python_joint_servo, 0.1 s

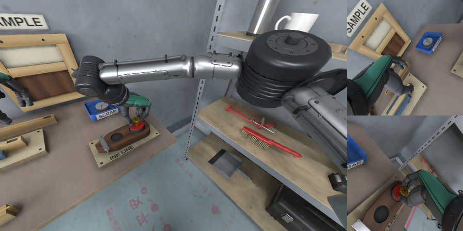R joints 122 9 -104 86 76 -99 121, 571 3 79, -1 1 -100, 68 -73 -2, 23, tips 17 28 124, 24 66 125, 6 66 125, -10 42 56, -22 42 51. L joints 99 72 -65 111 72 -78 37, 573 301 157, 0 0 -100, -100 1 0, 60, tips 15 -9 124, 23 -84 126, 6 -84 125, -10 -40 66, -21 -39 59. Torso joints 131. Base. Camera 214 -23 393, 73 -23 -64, -24 -97 7
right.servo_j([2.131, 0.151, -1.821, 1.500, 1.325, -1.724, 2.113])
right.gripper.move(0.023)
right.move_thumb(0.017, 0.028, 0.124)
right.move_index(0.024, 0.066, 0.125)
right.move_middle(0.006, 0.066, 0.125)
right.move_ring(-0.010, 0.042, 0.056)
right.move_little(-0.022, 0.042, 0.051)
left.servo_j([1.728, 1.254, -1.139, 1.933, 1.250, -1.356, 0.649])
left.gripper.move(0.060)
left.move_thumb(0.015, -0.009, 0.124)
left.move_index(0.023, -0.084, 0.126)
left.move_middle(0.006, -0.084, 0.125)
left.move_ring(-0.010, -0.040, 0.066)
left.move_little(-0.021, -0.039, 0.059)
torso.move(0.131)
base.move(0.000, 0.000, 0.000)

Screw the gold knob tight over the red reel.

right.servo_j([2.064, -0.014, -1.792, 1.180, 1.461, -1.958, 2.438])
right.gripper.move(0.008)
right.move_thumb(0.017, 0.043, 0.120)
right.move_index(0.023, 0.058, 0.123)
right.move_middle(0.005, 0.058, 0.122)
right.move_ring(-0.010, 0.044, 0.055)
right.move_little(-0.022, 0.042, 0.050)
left.servo_j([1.729, 1.254, -1.138, 1.934, 1.251, -1.357, 0.651])
left.move_ring(-0.010, -0.040, 0.065)
